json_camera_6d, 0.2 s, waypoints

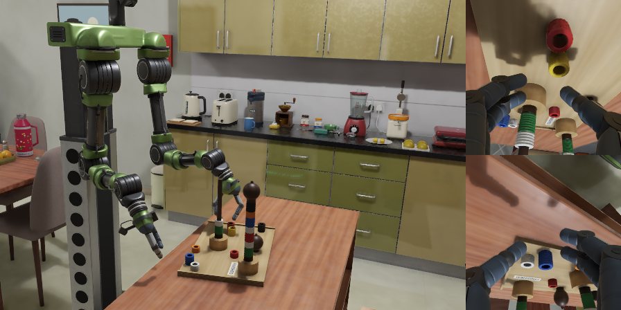R -249 316 1409, 35 87 34, -29 -25 93, 38, tips 0 -28 145, 12 27 147, -12 27 146. L -22 241 1664, -6 99 -15, 100 5 -6, 38, tips 0 28 145, 12 -27 147, -12 -27 147. Camera 1547, 3 -97 -25
{"right": {"position": [-0.249, 0.316, 1.409], "rotation": [-0.893, 0.418, -0.164, -0.287, -0.249, 0.925], "gripper": 0.038, "thumb": [0.000, -0.028, 0.145], "index": [0.012, 0.027, 0.147], "middle": [-0.012, 0.027, 0.146]}, "left": {"position": [-0.022, 0.241, 1.664], "rotation": [0.052, 0.148, 0.988, 0.997, 0.053, -0.060], "gripper": 0.038, "thumb": [0.000, 0.028, 0.145], "index": [0.012, -0.027, 0.147], "middle": [-0.012, -0.027, 0.147]}}

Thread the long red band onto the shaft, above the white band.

{"right": {"position": [-0.249, 0.316, 1.409], "rotation": [-0.893, 0.418, -0.164, -0.286, -0.249, 0.925], "gripper": 0.038, "thumb": [0.000, -0.028, 0.146], "index": [0.012, 0.027, 0.147], "middle": [-0.012, 0.027, 0.147]}, "left": {"position": [-0.006, 0.246, 1.705], "rotation": [0.137, 0.151, 0.979, 0.986, 0.071, -0.149], "gripper": 0.039, "thumb": [0.000, 0.029, 0.146], "index": [0.012, -0.027, 0.146], "middle": [-0.012, -0.028, 0.147]}}
